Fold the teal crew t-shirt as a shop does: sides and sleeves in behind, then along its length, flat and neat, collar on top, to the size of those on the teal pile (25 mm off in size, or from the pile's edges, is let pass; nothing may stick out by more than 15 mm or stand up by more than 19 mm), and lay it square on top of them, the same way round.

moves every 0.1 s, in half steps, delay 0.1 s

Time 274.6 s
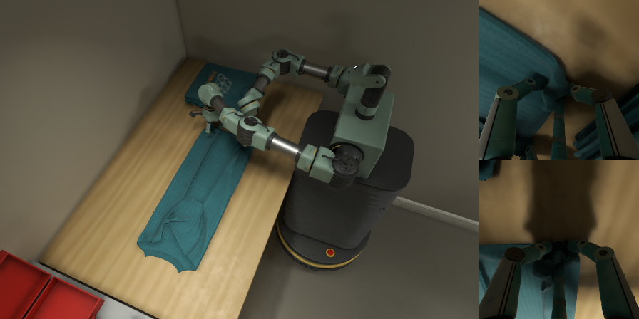C558 R504822481499600499560500420034t500479647i521512647m473515646e544758540 L463822499499600499440500580031t500517646i528484646m483490647e505756443

Rt500506499i496498500 Lt500495500m505503499
Rt500506500i496498500m499501501 L504506499t500495500i501499501m506503500
R503504500i496498500 Lt500494500m505503500
Rt500505500i495497500m499501501 Lt500495500m505503500
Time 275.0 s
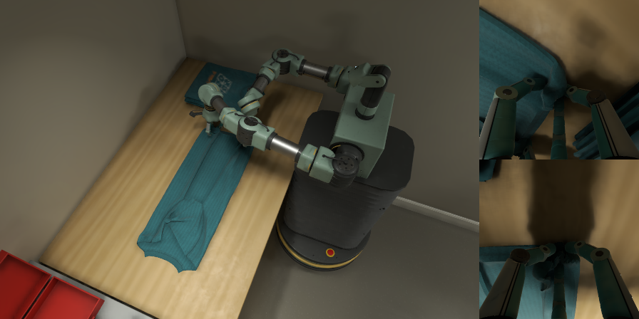C558 R504822482499600499560500420027t500486647i517510647m472516646e544758540 L463822499500600499440500580024t500512647i529483646m487492647e505756443

R503506500t500506500i495497500 L505504496t500494500m506504499
Rt500506500i495497500 Lt500494499m506504499
Rt500506500i495497500 Lt500494499m506504499
Rt500507499i494497499 L503506497t500493499m502502499
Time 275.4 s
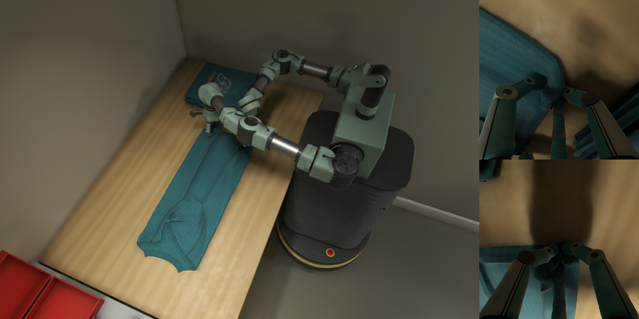C558 R504822482499600499560500420020t500491648i512507647m472517646e544758540 L463822499500600499440500580019t500507648i530483646m491494648e505756443

R504504499t500507499i494496499 L503506497502500499500t500492496i492504498m510507494
Rt500503499i493496499 Lt500481488i477513491m524515483
Rt500509495i489493494m507495498 Lt500472479i466520481m535522469
Rt500521487i476485482m522487491 Lt500471478i469518481m536524466
